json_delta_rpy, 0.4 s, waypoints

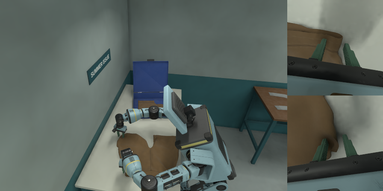R 697 -153 20, -1 0 -100, 98 -17 -1, 38. L 549 206 21, 1 0 -100, 100 2 1, 44. Base. Camera 289 1038 1292, 14 -82 -55, -99 -17 1

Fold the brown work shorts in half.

{"right": {"position": {"x": 0.0, "y": -0.1, "z": -4.1}}, "left": {"position": {"x": 0.6, "y": -0.5, "z": -3.8}}}
